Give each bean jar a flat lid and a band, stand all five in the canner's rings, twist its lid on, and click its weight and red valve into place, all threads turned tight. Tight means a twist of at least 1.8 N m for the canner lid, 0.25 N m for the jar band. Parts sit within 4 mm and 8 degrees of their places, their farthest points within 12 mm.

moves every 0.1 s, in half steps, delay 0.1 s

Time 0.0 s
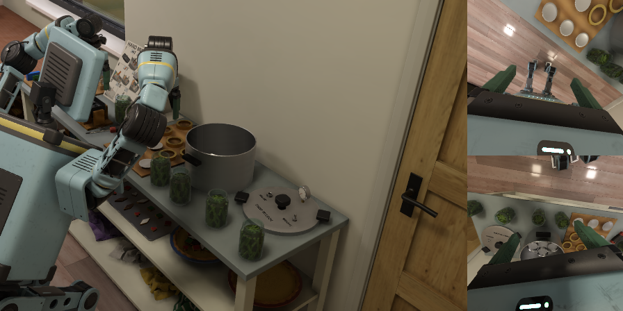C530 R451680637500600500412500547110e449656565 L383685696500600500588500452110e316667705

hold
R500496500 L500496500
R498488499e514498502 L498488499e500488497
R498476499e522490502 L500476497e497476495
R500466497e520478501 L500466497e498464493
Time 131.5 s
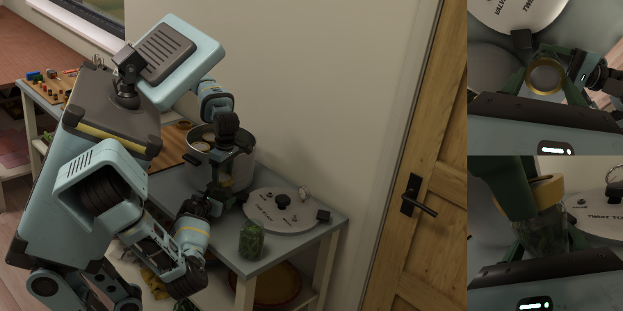C530 R507759639552522583585500447075e482743517 L503740636500600500443500418072e470670703

L500502500500582500500
L500502500500594500500
L500502500503598499500
L500500500503600499500e503494499
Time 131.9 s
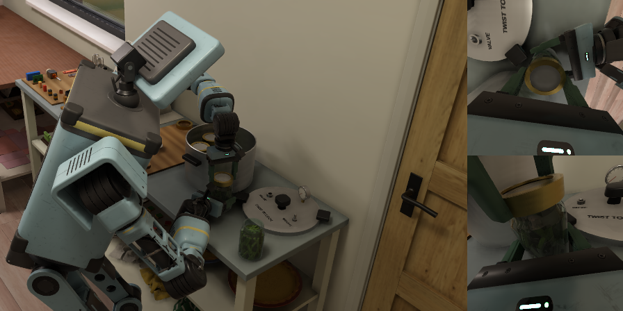C530 R507759639552522583585500447075e481742517 L503740636500600500406500467072e469670703

L500500500502600501500
L500500500503600499500
L500500500503600499500e500496500
L500500500500598500500
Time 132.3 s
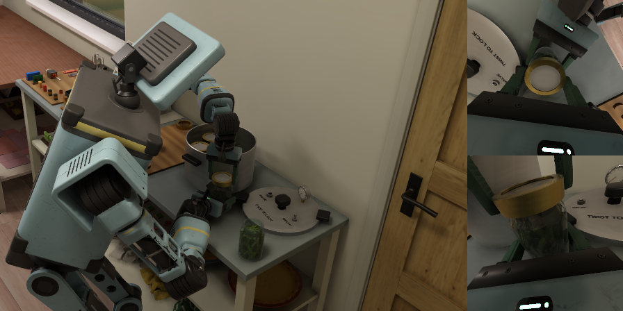C530 R507759639552522583585500447075e482742517 L503741636500600500408500539072e470669703

L500500500500598500500
L500500500501600498500e500496500
L500500500503600499500
L499500502503600499500
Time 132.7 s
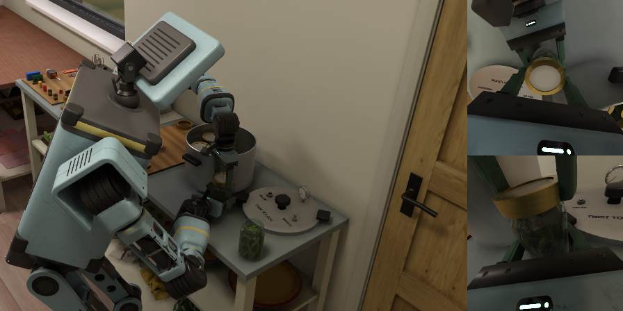C530 R507759639552522583585500447075e481742517 L503741636500600500458500591072e469669703

L499500502502600501500e500496500
L499500502502598501500
L500500500503586499500
L500500500503574499500
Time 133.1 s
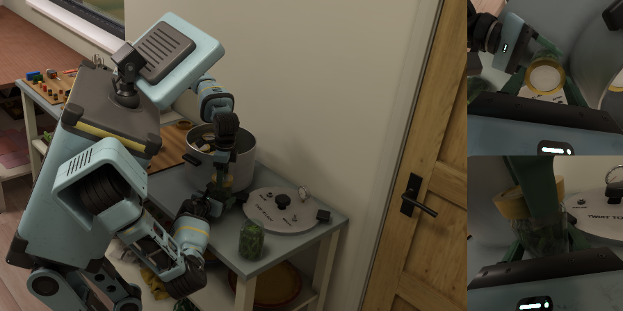C530 R507759639552522583585500447075e481742517 L503741636500600499529501596072e469668703

L502500501503556499500e504494498
L502500501503540499500
L500500500501526498500
hold
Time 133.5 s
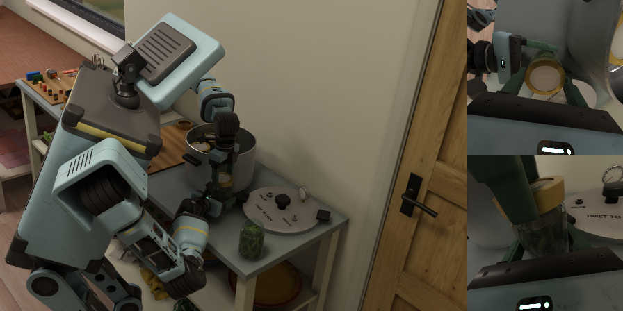C530 R507759639555522581583500444075e481743518 L503741636500600500559501581072e470668703

hold
R496500500502490501511
hold
L499500502
